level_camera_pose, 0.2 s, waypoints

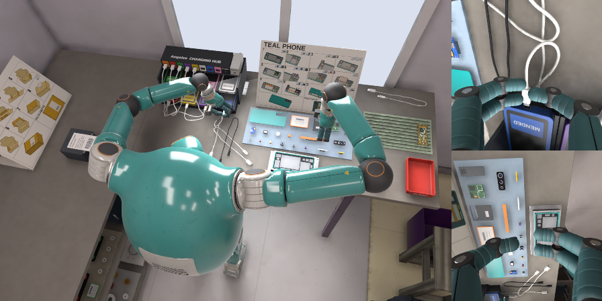R 257 1154 674, -1 100 -1, -21 -1 -98, 18, tips 0 -18 129, 12 17 130, -12 17 131. L -130 1323 887, 33 94 -7, -90 33 28, 3, tips 0 10 128, 12 -9 130, -12 -12 131. Base. Camera 1348, -8 88 47, 100 9 0
R564789419499600499479499402018t500500500i500500500m500500500 L467831472533594493410533528003t500500500i500500500m500500500 B500500500

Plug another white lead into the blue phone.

L468831473533594493410533528000t500490494i500508495m500512494
